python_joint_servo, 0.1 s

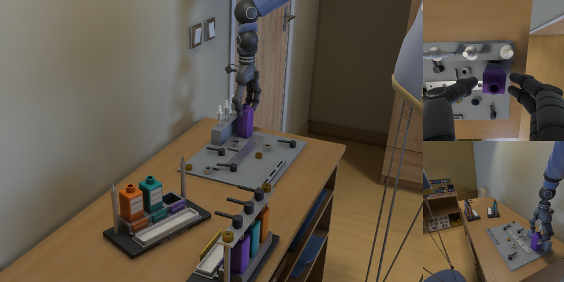R joints 85 88 -113 106 -63 -8 -129, 485 -691 126, -1 0 -100, -57 -82 0, 64, tips 0 -44 176, 15 42 178, -15 42 178. Torso joints 884. Base. Camera 705 1090 841, -5 -90 -43, -100 5 1
arm.servo_j([1.478, 1.531, -1.980, 1.853, -1.091, -0.143, -2.251])
arm.gripper.move(0.064)
arm.move_thumb(0.000, -0.044, 0.176)
arm.move_index(0.015, 0.042, 0.178)
arm.move_middle(-0.015, 0.042, 0.178)
torso.move(0.884)
base.move(0.000, 0.000, 0.000)

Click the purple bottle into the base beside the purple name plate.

arm.servo_j([1.459, 1.527, -1.987, 1.844, -1.058, -0.145, -2.252])
arm.move_index(0.015, 0.043, 0.178)
arm.move_middle(-0.015, 0.043, 0.178)
